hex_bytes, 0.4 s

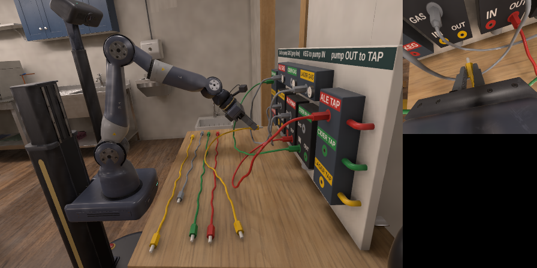R 177 290 842, 69 72 -6, -10 1 -100, 17. Base. Camera 404, -3 34 94, 99 10 0

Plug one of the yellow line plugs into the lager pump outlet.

94D9108557FC81A7FEFFF800800800
